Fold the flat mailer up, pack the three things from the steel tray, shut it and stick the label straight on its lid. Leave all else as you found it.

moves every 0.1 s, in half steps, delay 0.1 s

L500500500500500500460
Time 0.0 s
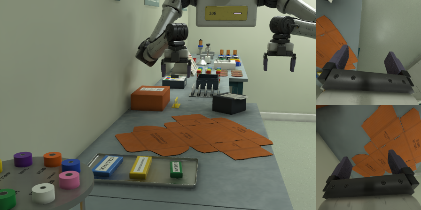C513 R521561638500600500599500483094e490544708 L626554632500600500598500483094e699516668

R523506512500494500500e492498502 L510518518500508500460
R555518533499484502500e481490504 L525548547499520502460
R580528549499476502500e475484503 L537572569501528503500
R588530556499474502500e475480494 L540576575501530503460
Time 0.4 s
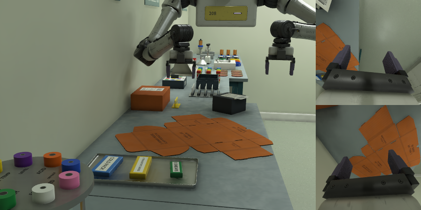C513 R533565645499600499600501495094e487542708 L631564642499600500595501469072e705517674

R587528553499474502500e483478482 L537574571501530503460
R586528551499476502500e490476475 L536574570501530503460
R498500499500500500500 L491488487500496500460
L476458459500482500465
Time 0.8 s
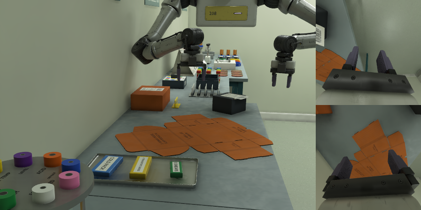C513 R538567649498600499600502500094e486540707 L634569647498600500592502461036e711518682

hold
L502502501501498498500
L501500506
hold
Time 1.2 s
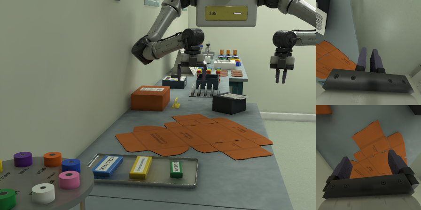C513 R538567648498600499600502500094e486541708 L633569647498600500593502463014e709518679

R509502496498498499500
R535514497492490497500e523518505
R568528498485482493500e549538512
R600538500478474490500e575556524
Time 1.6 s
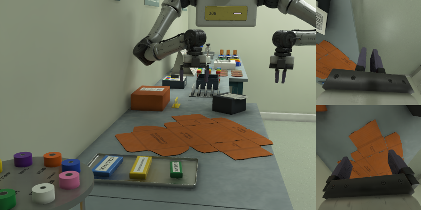C513 R545569647501600494600500506094e491544708 L633568646498600500593502463014e709518679

R623536500471470489500e595562533
R637528502467468488500e608564543
R634516505464468489500e612556548
R619506507467474493500e605546551
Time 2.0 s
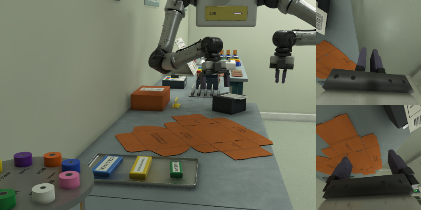C513 R571575648512596473596496529094e512557716 L633568646498600500593501463014e709518679

R596496506472480496500e591534547
R566492504479486496500e567522536
R535494501487492499500e536510521
R512498500
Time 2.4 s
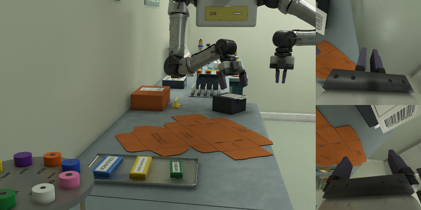C513 R586574649518590460592499539094e526562724 L633568646498600500593501463014e709518679

hold
hold
hold
R500494500 L500496500
R500482500e500484500 L500484500e500482500
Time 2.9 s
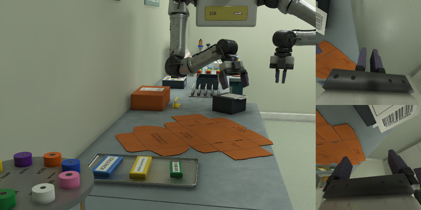C513 R587574649518590460592499540094e527562724 L633568646498600500593502463014e709518679

R500468500e499466502 L500466500e500464500
R498454499e499454502 L501452498e500452500
R498448499e499454497 L500446500e501452498
R500446500e500456496 L500446500e501452498
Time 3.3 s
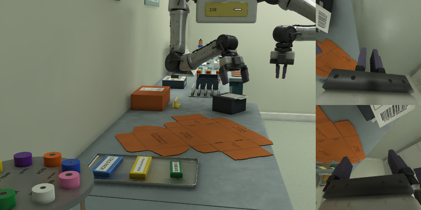C513 R586567649518590460592499540094e527554724 L633561646498600500593502463014e709509679

R500454500e501458498 L500454500e501456498
R500460500e500458500 L500460500e500460500
R500460500e500458500 L499462502e499460502
R500458500e500458500 L500460500e500458500
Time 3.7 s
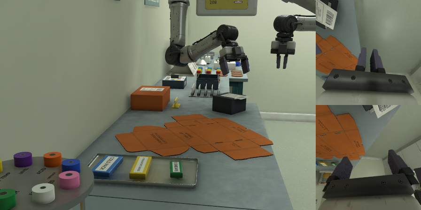C513 R587557649518590460592499540094e527545723 L633551646498600500593502463014e709500679

R500460500e500458500 L500458500e500458500
R500460500e499458502 L500458500e500458500
R500462500e499458502 L500462500e499460502
R500470500e498458506 L500470500e499462502
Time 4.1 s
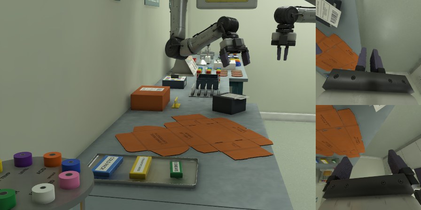C513 R587548649518590460592499540094e527536723 L633542646498600500593502463014e709492679

R500484500e500474504 L500484500e499476502
Re499492502
hold
R500498500
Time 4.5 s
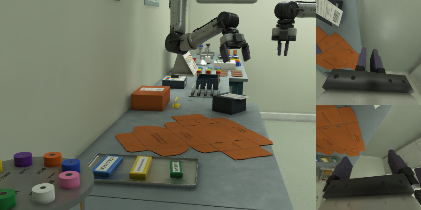C513 R586546649518590460592499540094e527533724 L633540646498600500593502463014e709489679

hold
hold
B502500497
B507500492
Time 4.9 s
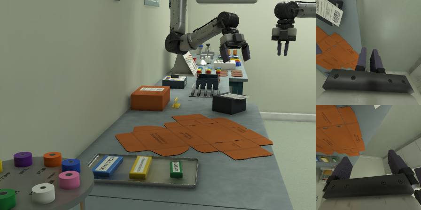C513 R586545649518590460592499539094e527533724 L633539646498600500593502463014e709489679

B514500485
B521500478
B528500471
B534501464
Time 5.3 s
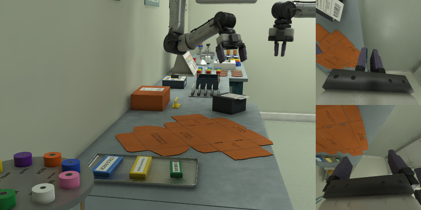C513 R579545642515590459594499534094e524533720 L625539636498600500591502458014e702489664

B540503458
B545504452
B551506447
B556509442
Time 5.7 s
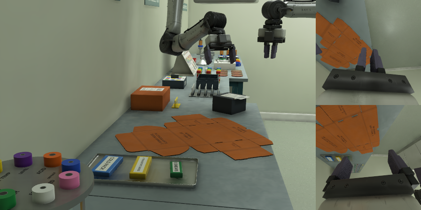C513 R561545626510590457598499521094e518533711 L607539614498600500584502446014e687489631

B561512438
B564515435
B567519432
B569523430
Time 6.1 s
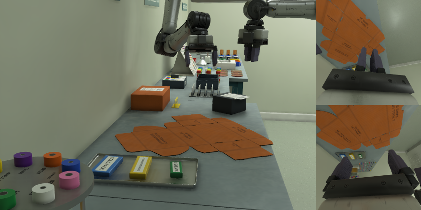C513 R538545605502590456600499502094e511533697 L580539586498600501572502431014e663489587

B569528428
B568532427
B566535427
B564538428
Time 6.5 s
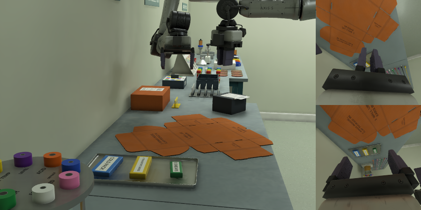C513 R514545586492590457598499481094e506533681 L551539557499600501556501417014e632489542

B560540430
L500500500 B556542432
B551543434
B546542437
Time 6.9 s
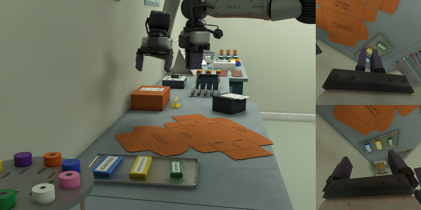C513 R493545571484590459593499462094e505533666 L523539536499600501539502408014e600489505

B540541441
B535539446
B530535451
B525532457
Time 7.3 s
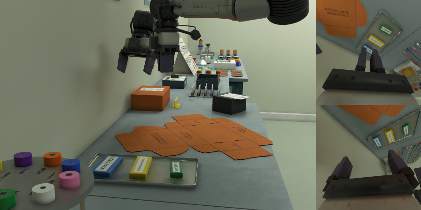C513 R478545562478590462585499448094e505533654 L503539522499600501524501403014e573489480

B519528463
B515523470
B512518477
B508513483
